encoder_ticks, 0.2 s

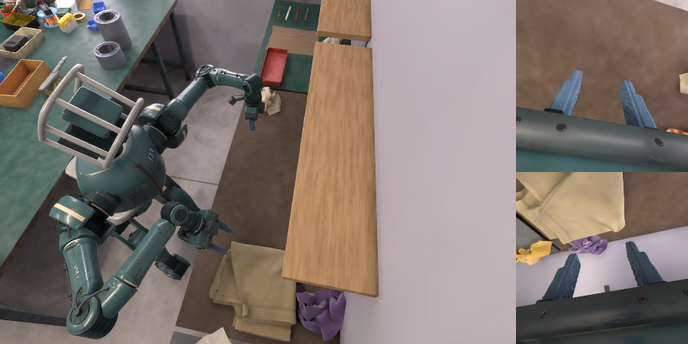R joints 107 35 -88 122 -109 81 74, 461 -62 1036, 60 16 -79, -25 97 0, 60. L joints 136 96 -112 115 96 -113 36, 311 457 1002, 1 0 -100, -26 97 0, 50. Torso joints 327. Base. Camera 681 -281 1929, -23 48 -85, 90 43 0
3262,2451,1048,3434,811,2974,2893,60,3598,3135,771,3357,3145,761,2463,50,327,0,0,2048

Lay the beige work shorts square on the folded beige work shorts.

3261,2445,1046,3430,810,2976,2894,60,3596,3131,769,3357,3148,771,2468,50,327,0,0,2048
